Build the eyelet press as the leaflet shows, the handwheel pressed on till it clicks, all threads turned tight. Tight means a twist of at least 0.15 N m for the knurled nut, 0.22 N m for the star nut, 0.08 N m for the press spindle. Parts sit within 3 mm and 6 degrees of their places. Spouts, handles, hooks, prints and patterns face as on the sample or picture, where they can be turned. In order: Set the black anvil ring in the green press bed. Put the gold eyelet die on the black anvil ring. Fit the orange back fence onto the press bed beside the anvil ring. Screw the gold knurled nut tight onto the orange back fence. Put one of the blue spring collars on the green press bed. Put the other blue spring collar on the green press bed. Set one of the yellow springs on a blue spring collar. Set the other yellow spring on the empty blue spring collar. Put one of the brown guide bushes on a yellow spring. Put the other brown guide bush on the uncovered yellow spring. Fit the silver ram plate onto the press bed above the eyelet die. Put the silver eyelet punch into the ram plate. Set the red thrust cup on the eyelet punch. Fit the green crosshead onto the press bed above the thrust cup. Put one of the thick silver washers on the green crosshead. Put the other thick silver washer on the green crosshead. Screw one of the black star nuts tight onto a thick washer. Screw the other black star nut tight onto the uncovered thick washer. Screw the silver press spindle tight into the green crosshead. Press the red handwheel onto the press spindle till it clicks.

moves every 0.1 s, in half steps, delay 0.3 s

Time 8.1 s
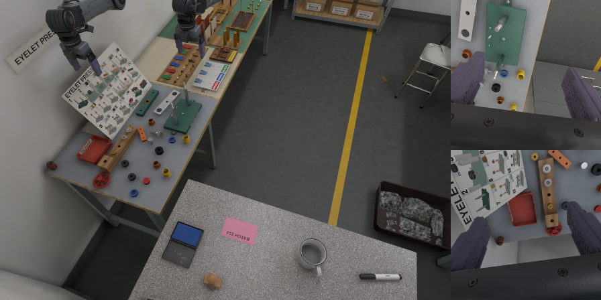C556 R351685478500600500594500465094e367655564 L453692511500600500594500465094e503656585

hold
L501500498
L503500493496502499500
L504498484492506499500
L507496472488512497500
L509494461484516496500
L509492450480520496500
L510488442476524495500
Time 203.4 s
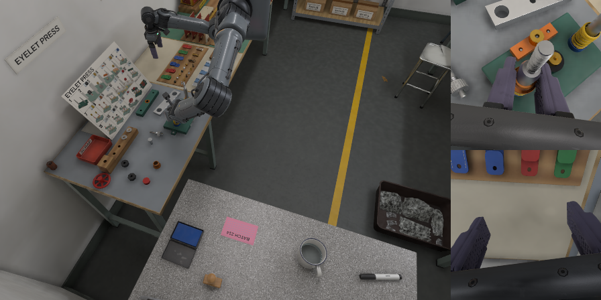C556 R391750596500600500488500401094e478720602 L424758485471571564591500541026e481652404

L500500500500500500511
hold
hold
hold
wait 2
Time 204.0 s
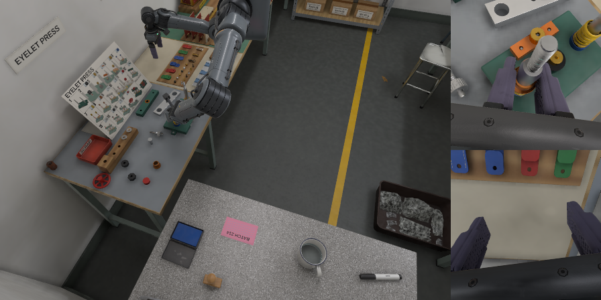C556 R391750596500600500488500401094e478720602 L424758485471571564591500541036e481652404

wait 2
L500482500
L501464496
L507456481500498500500
L514460465500496500500
L520480443500492500500
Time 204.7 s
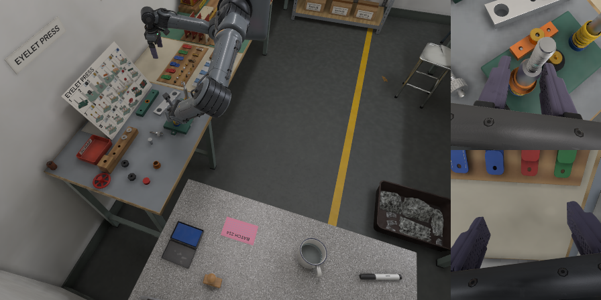C556 R391750596500600500488500401094e478720602 L424756485471571564591500541037e482650403

L523504425502490501508e536468495
L519518413502490501500
L510524405500490500500
L493526403500490500500
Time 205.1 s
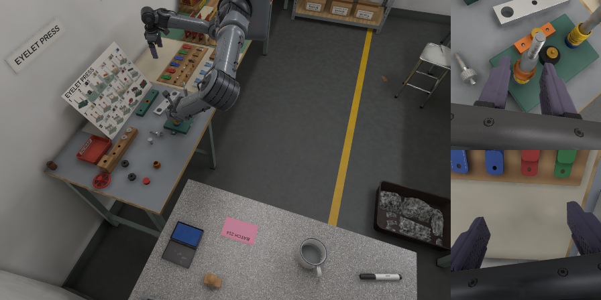C556 R391750596500600500488500401094e478720601 L427749475468571563589500545037e490641402

L474526408500490500500
L455526418500490500500
L437526426500490500500
L426526432500488500500
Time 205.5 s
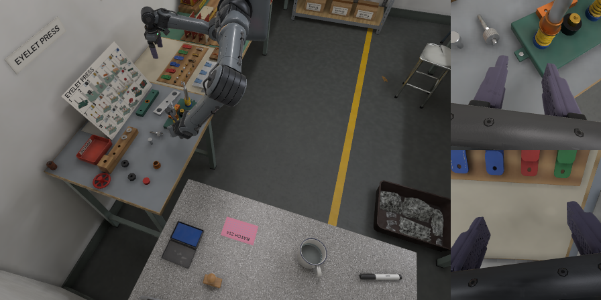C556 R391750596500600500488500401094e477720601 L428755454463570561585500552045e492639402

L426524436498488499500
L440522440498490499500
L455518446499492502500
L472512457499494502500
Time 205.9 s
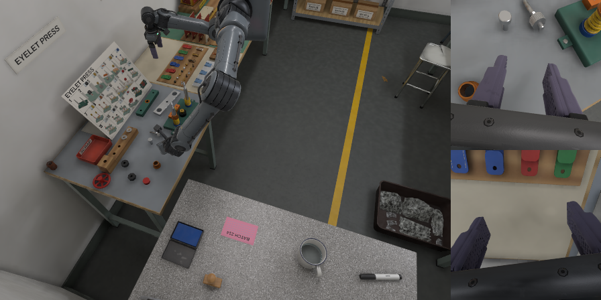C556 R391750596500600500488500401094e477720601 L414760437458570558581500559045e486647403

L486510471
L493506484
L497502497500498500500
hold
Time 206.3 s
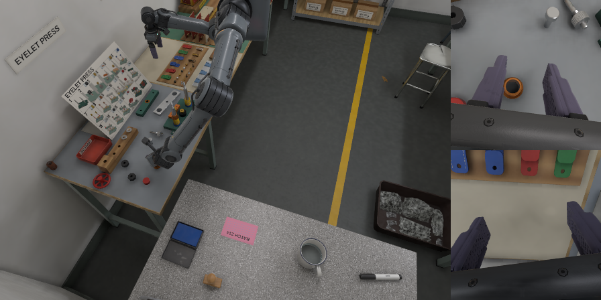C556 R391750596500600500488500401094e477720601 L405764426455570555578500563045e482652404

hold
L500514500
L500530500
L501544503e477528510
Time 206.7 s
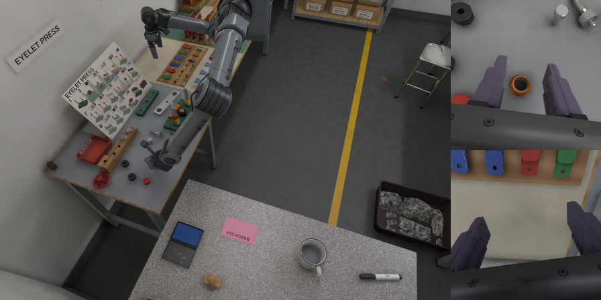C556 R391750596500600500488500401094e477720601 L404764425455570555577500564045e482652404

L501548503
L497540501
L500530500498500499500
L500514500
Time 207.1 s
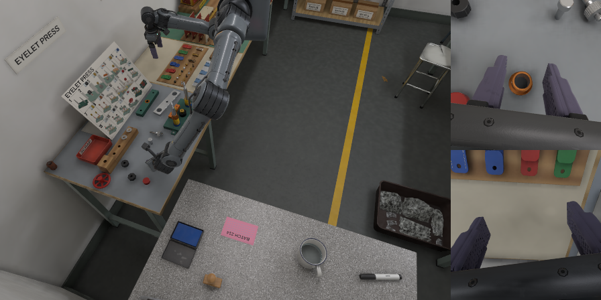C556 R391750596500600500488500401094e478720602 L404772426455570555577500564045e477658406

hold
hold
L500500500500500500473
hold
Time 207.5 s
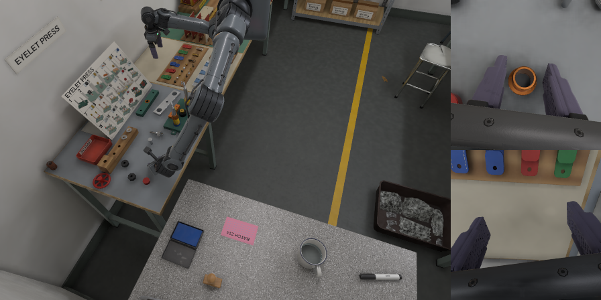C556 R391750596500600500488500401094e478720602 L404777426455571554577500564045e476661407

hold
hold
hold
hold
hold
